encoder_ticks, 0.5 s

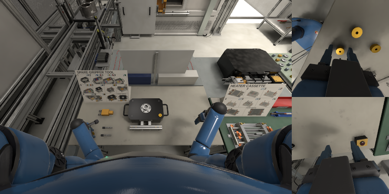R joints 33 -2 109 0 -107 -33, 367 -400 132, 0 0 -100, 0 -100 0, 65. L joints 41 -6 93 0 -87 75, 315 420 16, 0 0 -100, 90 43 0, 48. Torso joints 845. Base. Head 0 58. Camera 99 0 906, 53 0 -85, 0 -100 0
2423,2030,3288,2051,825,1678,65,2512,1975,3108,2046,1060,2898,48,845,0,0,2048,2047,2708

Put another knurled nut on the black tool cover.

2423,2030,3288,2051,825,1677,65,2512,1975,3110,2046,1058,2899,15,845,0,0,2048,2048,2709
